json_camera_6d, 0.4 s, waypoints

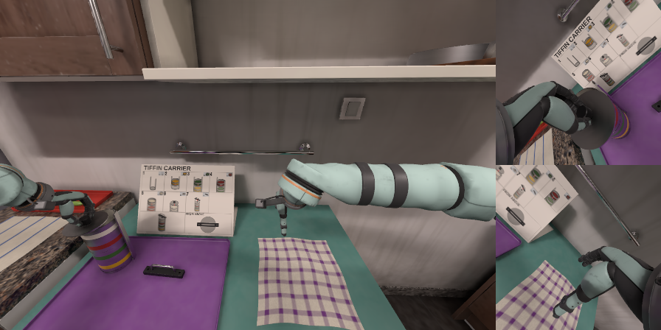R 93 148 462, 1 90 43, 4 -43 90, 81, tips 13 -10 103, 18 89 104, 3 90 105. L -472 156 475, 3 90 43, 1 42 -91, 16, tips 13 -24 104, 18 -55 105, 4 -52 105. Base. Camera 578, 0 -90 -43
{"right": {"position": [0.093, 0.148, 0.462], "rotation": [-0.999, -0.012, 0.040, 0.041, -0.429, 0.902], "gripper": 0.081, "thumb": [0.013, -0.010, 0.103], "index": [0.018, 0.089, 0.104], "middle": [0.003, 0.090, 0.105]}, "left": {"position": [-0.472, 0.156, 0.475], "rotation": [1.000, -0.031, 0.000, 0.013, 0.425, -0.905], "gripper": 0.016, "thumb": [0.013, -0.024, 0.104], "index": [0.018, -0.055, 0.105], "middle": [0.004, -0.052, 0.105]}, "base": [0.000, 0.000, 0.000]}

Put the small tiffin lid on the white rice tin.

{"right": {"position": [0.093, 0.148, 0.463], "rotation": [-0.999, -0.012, 0.040, 0.041, -0.429, 0.902], "gripper": 0.081, "thumb": [0.013, -0.010, 0.103], "index": [0.018, 0.089, 0.104], "middle": [0.003, 0.090, 0.105]}, "left": {"position": [-0.478, 0.150, 0.511], "rotation": [0.999, -0.040, -0.005, 0.013, 0.431, -0.902], "gripper": 0.001, "thumb": [0.016, -0.043, 0.098], "index": [0.017, -0.041, 0.100], "middle": [0.004, -0.046, 0.103]}, "base": [0.000, 0.000, 0.000]}
